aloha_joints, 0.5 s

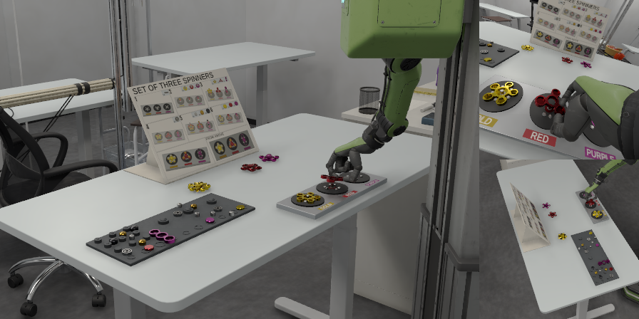R joints -37 43 27 42 88, 38 -600 33, 22 24 -95, 70 -71 -2, 8, tips 18 30 106, 18 63 108, 6 44 63, -10 42 56. Torso joints 908. Camera 282 1114 668, 2 -95 -32, -100 -2 0
[-0.639, 0.748, 0.477, 0.732, 1.539, 0.09, 0.018, 0.030, 0.106, 0.018, 0.063, 0.108, 0.006, 0.044, 0.063, -0.010, 0.042, 0.056, 0.908]

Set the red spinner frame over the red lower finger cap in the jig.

[-0.700, 0.771, 0.597, 0.627, 1.470, 0.00, 0.018, 0.039, 0.102, 0.019, 0.054, 0.103, 0.006, 0.044, 0.063, -0.010, 0.042, 0.057, 0.908]
